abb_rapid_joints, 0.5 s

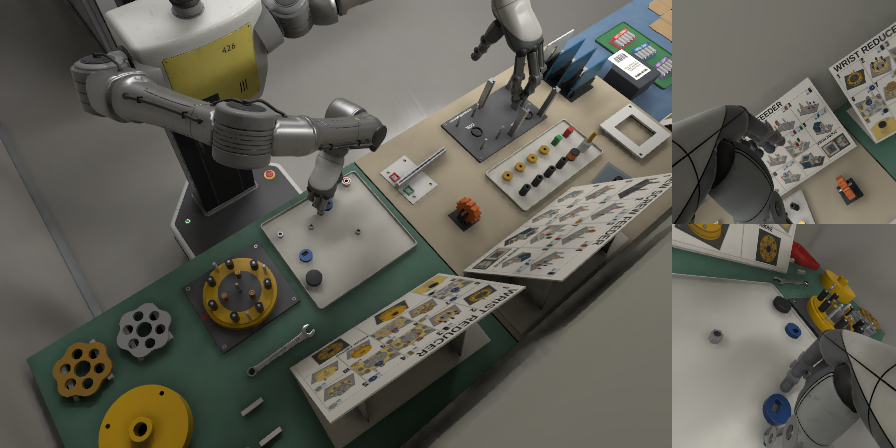R joints 112 6 -104 88 -82 93 -20, 455 89 20, 1 -2 -100, 45 -89 3, 26, tips 14 21 134, 17 80 136, 7 47 80, -11 43 71. L joints 80 83 -34 110 88 -98 46, 591 382 405, 0 0 -100, -100 0 0, 104, tips 9 10 133, 25 -112 135, 7 -113 135, -11 -113 131. Torso joints 645. Base. Camera 915 -279 1025, -35 31 -88, 60 80 4
T_ROB_R: MoveAbsJ [112.2,6.0,-103.6,87.7,-82.1,92.8,-19.6], vmax, fine, tool0;
T_ROB_R: g_MoveTo 26.1;
T_ROB_R: Set_thumb [13.8,21.4,134.1];
T_ROB_R: Set_index [16.6,80.5,135.8];
T_ROB_R: Set_middle [6.9,47.0,80.0];
T_ROB_R: Set_ring [-10.8,43.2,71.1];
T_ROB_L: MoveAbsJ [80.2,83.0,-33.9,109.7,87.7,-97.9,45.7], vmax, fine, tool0;
T_ROB_L: g_MoveTo 103.7;
T_ROB_L: Set_thumb [8.8,9.9,133.1];
T_ROB_L: Set_index [24.9,-112.5,134.8];
T_ROB_L: Set_middle [6.5,-112.6,135.3];
T_ROB_L: Set_ring [-11.3,-113.2,131.3];
Set_torso [644.8];
Set_base [0.0,0.0,0.0];

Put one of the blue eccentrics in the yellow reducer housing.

T_ROB_R: MoveAbsJ [112.0,5.9,-103.8,87.6,-82.3,92.7,-19.6], vmax, fine, tool0;
T_ROB_R: g_MoveTo 7.1;
T_ROB_R: Set_thumb [14.8,25.9,134.1];
T_ROB_R: Set_index [16.7,72.4,135.8];
T_ROB_R: Set_middle [6.9,47.2,79.4];
T_ROB_R: Set_ring [-10.8,43.4,70.5];
T_ROB_L: MoveAbsJ [80.2,82.8,-34.0,109.6,87.6,-97.9,45.6], vmax, fine, tool0;
Set_base [0.0,-0.1,0.0];
